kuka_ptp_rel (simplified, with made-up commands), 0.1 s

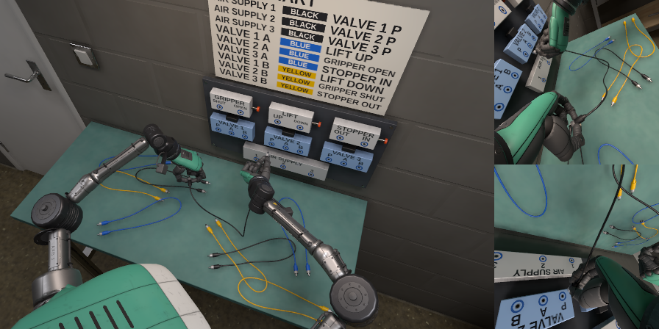R joints 123 34 -109 97 54 -40 -73, 699 -51 222, 100 -2 -1, 0 59 -81, 0, tips 16 43 123, 25 62 126, 5 49 123, -10 43 56, -22 42 51. L joints 104 45 -77 80 103 -82 -24, 580 171 156, -14 13 -98, -46 87 18, 1, tips 17 -35 106, 18 -57 107, 7 -45 63, -10 -43 56, -22 -42 51. Torso joints 180. Base. Camera 52 -222 1104, 56 20 -80, 33 -94 -1

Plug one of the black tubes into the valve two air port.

R: PTP_REL {A1 -0.20, A2 -0.09, A3 -0.06, A4 -0.08, A5 -0.19, A6 0.06, A7 0.13}
R: SET_thumb({thumb_x 0.0, thumb_y -2.0, thumb_z 1.0})
R: SET_index({index_x 0.4, index_y 1.9, index_z 1.1})
R: SET_middle({middle_x 0.0, middle_y 1.1, middle_z 0.8})
L: PTP_REL {A1 1.29, A2 1.16, A3 0.37, A4 0.97, A5 0.67, A6 -2.73, A7 1.16}
L: GRIP(0.0)
SET_torso({t1 1.1})
